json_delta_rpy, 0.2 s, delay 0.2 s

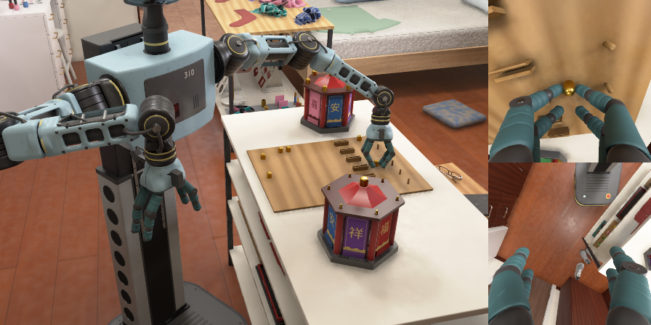R 386 -275 314, 0 0 -100, 0 100 0, 112, tips 19 -66 131, 19 66 131, -19 66 131, -19 -66 131. L 372 621 30, 16 -20 -97, 77 64 0, 17, tips 19 16 131, 19 -18 131, -19 -17 131, -19 17 131. Base. Camera 1118 -829 979, -58 63 -51, 74 68 -1

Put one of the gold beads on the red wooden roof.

{"left": {"grip": 0.15, "thumb": {"thumb_x": 0.0, "thumb_y": 1.4, "thumb_z": 0.1}, "index": {"index_x": 0.0, "index_y": -2.0, "index_z": 0.0}, "middle": {"middle_x": 0.0, "middle_y": 2.8, "middle_z": 0.0}, "ring": {"ring_x": 0.0, "ring_y": -2.8, "ring_z": 0.0}}}
